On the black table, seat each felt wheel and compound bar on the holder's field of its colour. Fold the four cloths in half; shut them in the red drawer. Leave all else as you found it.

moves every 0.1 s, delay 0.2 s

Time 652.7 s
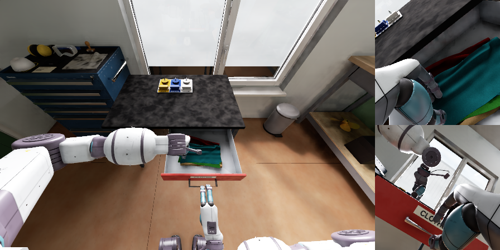C552 R519665280500557582500418557029t521534653i530583654m506583654e629625233 L495668335498599486490486402028t521466653i530418655m506417654e379594297 E500552

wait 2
L500501501
L500501502
L501501503
L501501504
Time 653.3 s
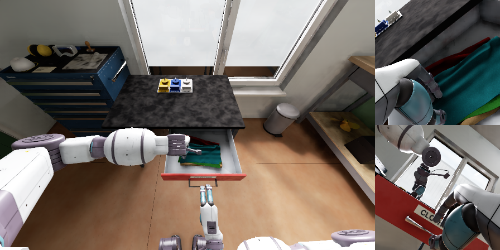C552 R519666280500558582500418558029t521534653i530583654m506583654e629625233 L495668336499599486490486402028t521466653i530418655m506417654e379594297 E500552

L501501505
L500500506
L500499506
L501499506e501496504
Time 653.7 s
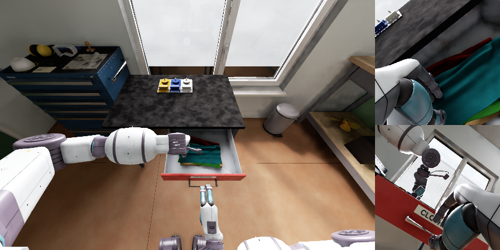C552 R519666280500558582500418558029t521534653i530583654m506583654e629625233 L495669337499599486490486402028t521466653i530418655m506417654e380594298 E500552

L501500505
L501500504
L500500503
L500500503
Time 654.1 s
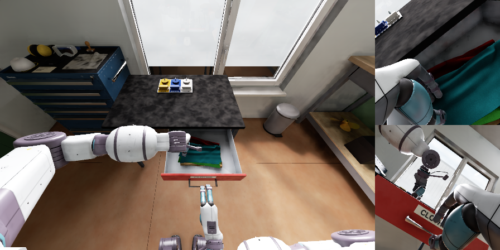C552 R519666280500558582500418558029t521534653i530583654m506583654e629625233 L496669340499599486490486402028t521466653i530418655m506417654e380593299 E500552

hold
L500500501
hold
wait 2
L500500501
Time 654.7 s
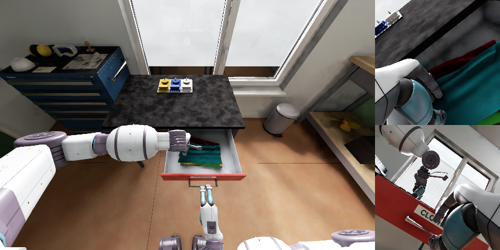C552 R519666280500558582500418558029t521534653i530583654m506583654e629625233 L496669341499599486490486402028t521466653i530418655m506417654e381593299 E500552

L500501503
L500501504
L501501505
L501500506
L501500507
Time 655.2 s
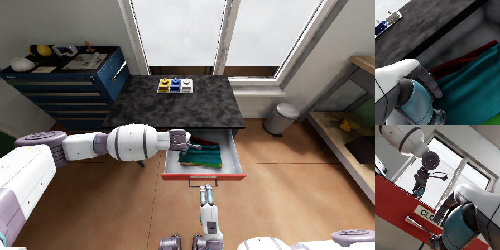C552 R519666280500558582500418558029t521534653i530583654m506583654e629625233 L496669342498599486490486402028t521466653i530418655m506418654e381593299 E500552

L500500507
L500501507
L500501506
L501500505
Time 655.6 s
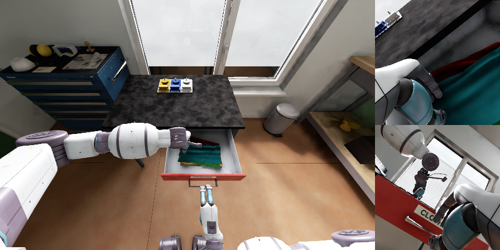C552 R519666280500558582500418558029t521534653i530583654m506583654e629625233 L496669344499599486490486402028t521466653i530418655m506418654e381593300 E500552

L501500504
L500500503
L500500502
L500500501
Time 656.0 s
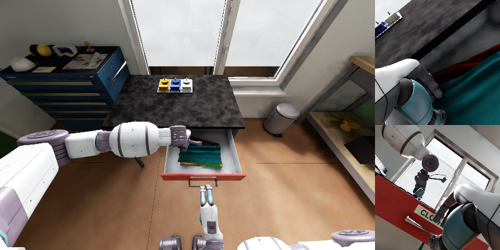C552 R519666280500558582500418558029t521534653i530583654m506583654e629625233 L496669347499599486490486402028t521466653i530418655m506417654e382592301 E500552

hold
hold
L500499500
L500496499
L500493499499500500500e499494503
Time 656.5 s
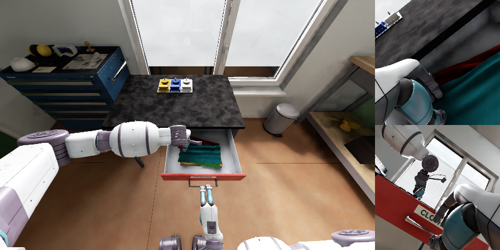C552 R519666280500558582500418558029t521534653i530583654m506583654e629625233 L496669347499599486490486402028t521466653i530418655m506417654e382592301 E500552

L500490498498500500500e499492504
L499487495498500500500e498492504
L499486491497500501500e497494502
L498489487496499501500e498496501
